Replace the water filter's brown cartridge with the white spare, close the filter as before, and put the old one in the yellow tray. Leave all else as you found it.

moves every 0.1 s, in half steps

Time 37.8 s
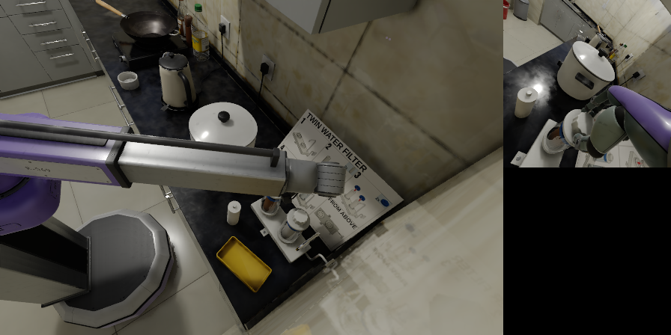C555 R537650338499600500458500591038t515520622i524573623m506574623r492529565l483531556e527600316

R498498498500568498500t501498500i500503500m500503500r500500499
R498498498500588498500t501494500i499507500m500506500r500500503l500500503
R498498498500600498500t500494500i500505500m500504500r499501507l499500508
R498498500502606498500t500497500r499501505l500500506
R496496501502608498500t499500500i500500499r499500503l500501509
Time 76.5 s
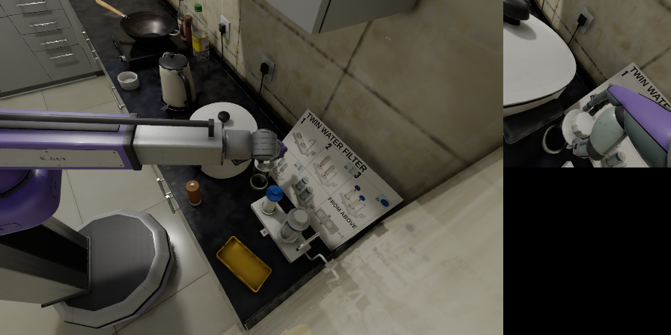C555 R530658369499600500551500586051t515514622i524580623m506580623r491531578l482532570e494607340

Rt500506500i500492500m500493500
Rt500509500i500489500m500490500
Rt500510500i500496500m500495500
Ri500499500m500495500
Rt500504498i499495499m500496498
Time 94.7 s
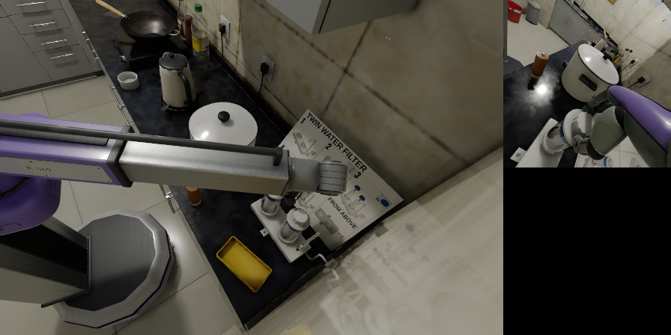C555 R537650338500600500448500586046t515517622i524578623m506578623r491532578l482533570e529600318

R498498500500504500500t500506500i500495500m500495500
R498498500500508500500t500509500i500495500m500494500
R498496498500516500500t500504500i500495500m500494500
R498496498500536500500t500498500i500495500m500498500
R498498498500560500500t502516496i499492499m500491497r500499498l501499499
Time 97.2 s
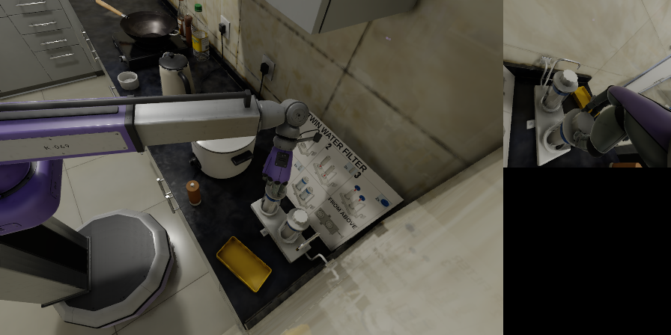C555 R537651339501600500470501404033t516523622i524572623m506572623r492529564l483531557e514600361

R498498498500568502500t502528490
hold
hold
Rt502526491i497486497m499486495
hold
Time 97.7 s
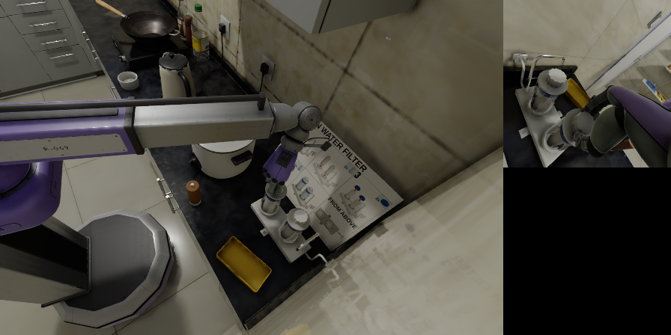C555 R537651339500600500451500413033t515523622i525571623m506571623r492529564l483531557e522600359

Rt501513497i498493499m500493498r500500499l501500500
R498496498500496500500t500501500i501500500m501500500r500500499l500500499
R498496500500488500500t500499500m501501500r499500500l500500501
R498498500500480500500i500501500r499500500l500500501
R498498498500464500500t499500500i500501500m500501500r500500501l500500501
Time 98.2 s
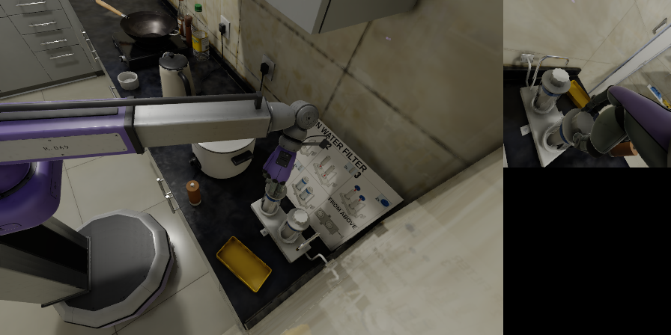C555 R537651339500600501461500408037t516521622i525573623m507573623r492529565l483531557e520600360

R498498498500442500500t499499500m500501500r501500500
R500498498500422500500t499495500i500504500m500505500
R498498498500404498500t499494500i499505500m500506500r500500503l500500502
R498498498500396498500t499496500i499504500m500504500r499499506l500501509
R496498501500392498500t500499500m500501500r499501509l500501507
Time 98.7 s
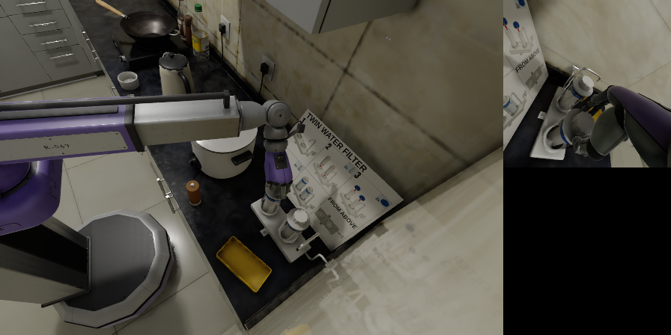C555 R537651339499600500535501406048t515515622i524578623m507579623r492528569l483531561e502600358

R498498498500392498500t500501500r499502507l500501506
R498498498502392498500r499502505
R498496498502392498500r499502504l500501506
R498496498502390498500r500501503
R498498498502392498500r500501502l500501502
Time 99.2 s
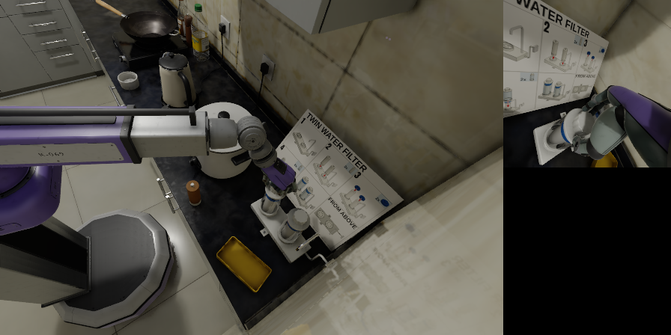C555 R536651339498600499597501475047t515516622i524578623m507579623r491531578l482532569e485600342

R499498496504392497500l500501502
R499498496504394497500l500500502
R499496496504392497500l500500502
R500496498504392499500
R500496500504392499500
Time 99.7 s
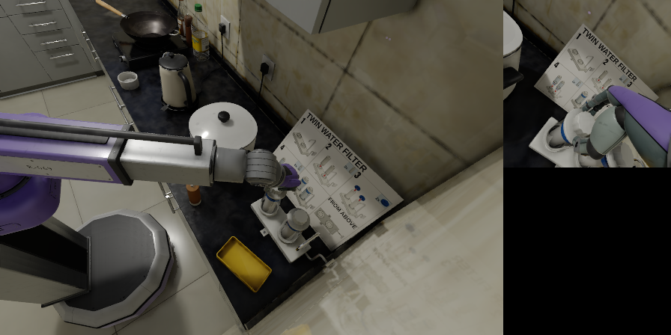C555 R536651339500600499578501563047t515516622i524578623m507578623r491532578l482532570e490600321

R500498500502392500500
R500498498502390502500
R500498498502390502500
R500498498502390502500
R500498500502392502500
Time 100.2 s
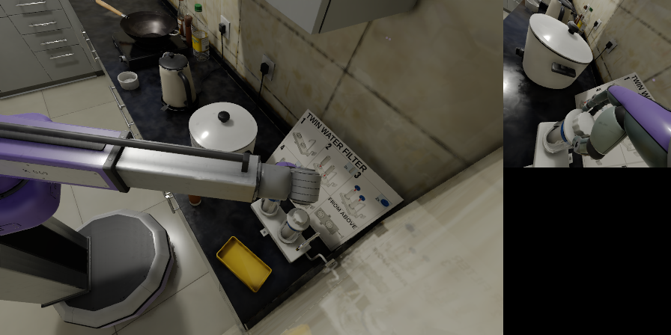C555 R536651338501600500494501600047t515516622i524578623m507578623r491532578l482532570e513600313

R500498500501390504500
R500496500501414504500
R500496500501454504500
R498496498500486502500
hold
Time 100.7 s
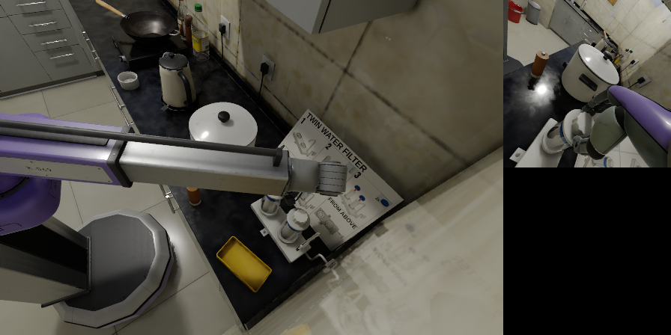C555 R537651338500600500448500585047t515516622i524578623m507578623r491532578l482532570e529600318

hold
R498498500500502500500t500501500i500498500m500498500
R498498500500504500500t500505500i500495500m500494500
R498498500500508500500t500508500
R498498498500516500500t500504500i500494500m500494500
R498498498500536500500t500500499i500497500m500498500
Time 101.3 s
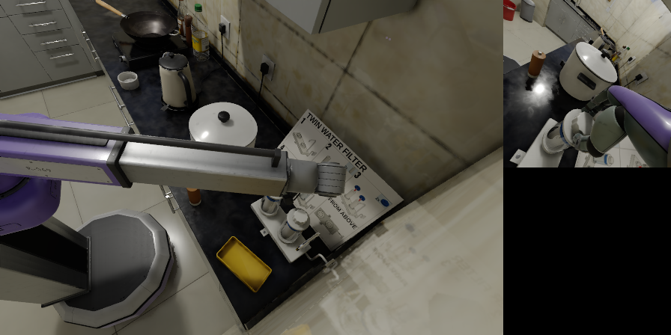C555 R537651339500600500453500588038t515521623i524573623m507573623r491532578l482532570e528600317

R498498500500560500500t502517495i499491498m499491497r500499498l500500499
R498498498500584500500t505534487i497483496m499483493r500499496l501499497
R498498498500600500500t507545478i497477493m499477490l501499496
R496498499500610498500i497477494r500499496l502499496
R496498499500610498500t507544478i497475493m499477490r500499496l502500496
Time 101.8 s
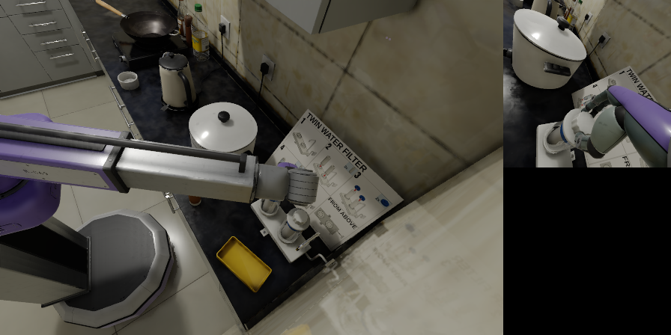C555 R537651338499600500524500597033t514523621i524571623m506571622r491531575l483531566e509601313

R496498501500612498500t507542480i497476494m499478491r500499496l501500496
R496498501500612498500t506538483i497479494m499480492r500499496l501499496
R496498501500610498500t505532487i498482496m500483494r500499496l500499496
R496498501500612498500t504526491i498486497m500487496r500499496l500500496
R496498501498612498500t504521494i498488498m500489497r500499496
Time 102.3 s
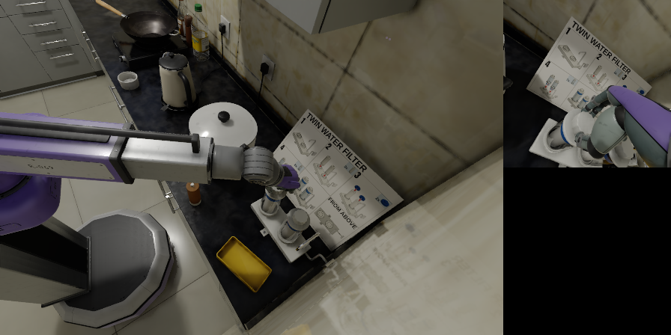C555 R537651338499600501594501535034t514523622i525571623m506572623r492529569l483530559e487601325

R496498501498610498500t504517495i498490498m499490497r500499496
R498498500498610498500t504515496i498491498m499491497r500500496l500500499
R498498500498610498500t503515496r500500496
R498498500498612500500t503521494i498487498m500488496
R498498500498614500500t504531488i498482496m500483494
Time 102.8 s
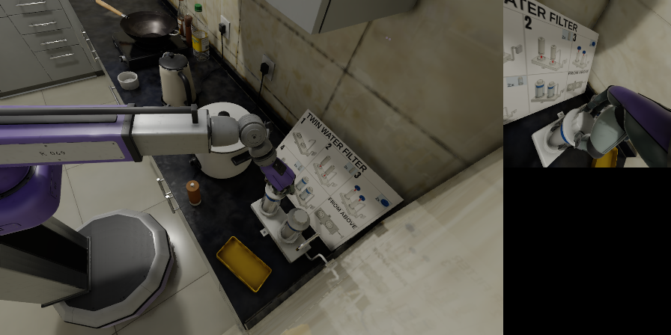C555 R537651338500600502582501443035t515522622i524572623m506572623r492528565l483531557e487601346

R498498500498614500500t505538483i498477494m500479492r500501498
R498498500498612502500
R500498500498610502500t504538484
R500498500498612502500t504536485i496479495m499481493r500500498
R500498500498610502500t504533487i496482496m499483494
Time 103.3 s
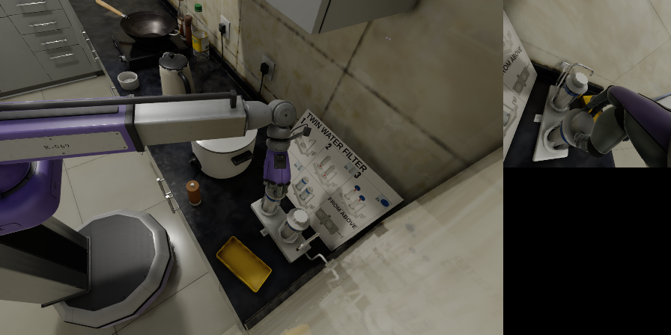C555 R537651338501600501498501400033t514523622i525571623m507571623r492529564l483531557e508601360

R500498500498604502500t505529490i497484497m499485495
R498498500498570502500t504525492i498486497m499487496
Rt504522493i498487497m499488496
R498498498t504519495i498488498m500489497
Rt503517495i499489498m500490497
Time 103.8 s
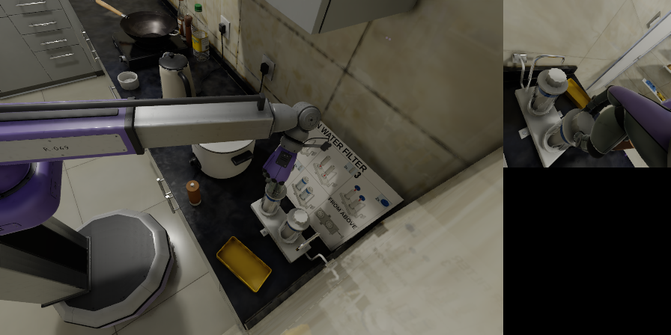C555 R537651339501600500451500413034t515522622i524572623m506571623r492529564l483531557e522601360

Rt503521494i499487498m500489497
Rt501511497i499494499m500494498r500500499
R500498498500496502500t499500500i499500500m499500500r499500500
R500498498500488500500i499501500m500501500r499500500
R498498498502480500500t500499500i500501500m500501500r500500499
R498498500502464500500i500501500m500501500r500500499
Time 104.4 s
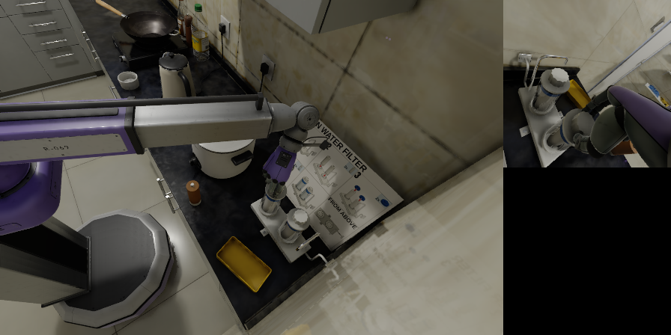C555 R537651339500600500458500409038t515520622i523574623m506573623r492529564l483531557e520601360

R498498498500442500500t500499500i500501500m500501500
R498498498500420498500t500495500i500504500m500505500r500500501l500500501
R498498498500404498500t500496500i500505500m501507500r500500505l500500502
R498496498500396498500i500503500m501505500r499501510l500500508
R498496500500394498500m500501500l500500508
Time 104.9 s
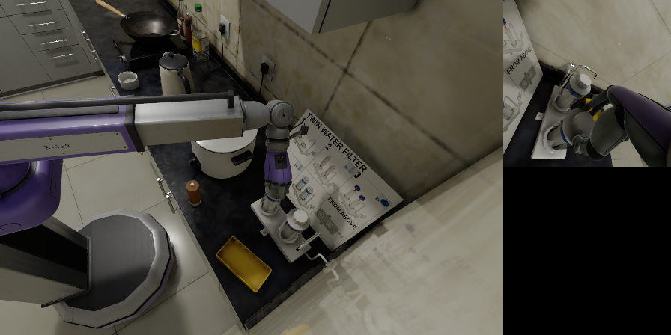C555 R537651339499600500526501404047t515516622i524578623m506579623r492529569l482530559e502601358

R498498498500394498500r499502508l500501509
R498498498502392498500t500501500r500501503l500501504
R496498499502392498500r500501503
R498496498502392498500l500501502
R498498498502394498500
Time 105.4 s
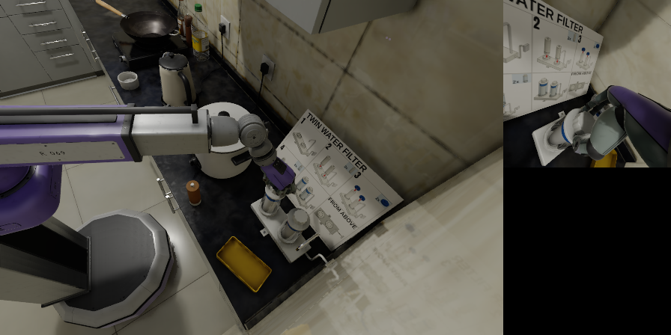C555 R537651339499600499594501465046t515517622i524578623m506578623r491531577l482531567e485601342

R499498496502394498500l500501504
R499498496504392499500l500501502
R500496498504394499500l500501502
R500496498504394499500
R500498498504392499500l500500501
